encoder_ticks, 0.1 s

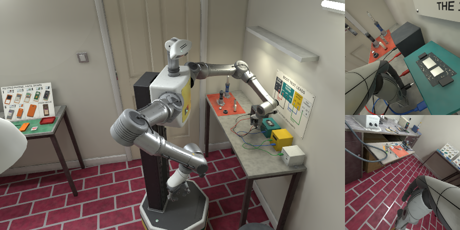R joints 52 117 -90 136 -102 77 -4, 205 -499 980, 14 8 -99, -77 -61 -16, 11, tips 17 31 122, 18 70 124, 7 47 80, -11 43 71. L joints 68 54 -92 81 -103 87 -17, 566 326 841, 9 -13 -99, 45 -88 16, 0, tips 19 -44 122, 19 -63 123, 7 -49 68, -11 -46 60. Torso joints 791. Base. Camera 417 -1202 1894, -26 81 -53, 96 27 -5
2635,3385,1026,3592,890,2920,2006,11,17,31,122,18,70,124,7,47,80,-11,43,71,2822,2658,1004,2973,877,3036,1854,0,19,-44,122,19,-63,123,7,-49,68,-11,-46,60,791,0,0,2048

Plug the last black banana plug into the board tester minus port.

2635,3385,1026,3592,890,2920,2006,11,16,31,122,18,71,124,7,47,80,-11,43,71,2823,2656,1005,2964,877,3036,1848,0,21,-63,113,23,-44,113,7,-49,68,-11,-46,60,791,0,0,2048
